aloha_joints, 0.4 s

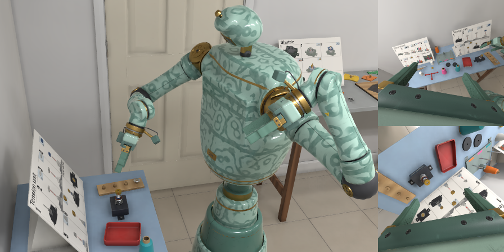R joints 50 29 -58 117 69 -108 135, 479 -75 192, 50 21 -84, 43 78 45, 110. L joints 4 75 65 130 -117 119 -48, 321 393 540, 77 -26 -58, -53 -77 -36, 110. Torso joints 403. Base. Camera 923 1074 1075, -46 -73 -50, -86 50 5
[0.075, 1.317, 1.133, 2.273, -2.038, 2.082, -0.838, 1.00, 0.879, 0.498, -1.009, 2.042, 1.196, -1.885, 2.352, 1.00, 0.403, 0.000, 0.000, 0.000]

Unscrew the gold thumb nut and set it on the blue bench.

[0.074, 1.316, 1.131, 2.274, -2.039, 2.080, -0.837, 1.00, 0.863, 0.487, -0.999, 2.041, 1.272, -1.981, 2.434, 1.00, 0.403, 0.000, 0.000, 0.000]
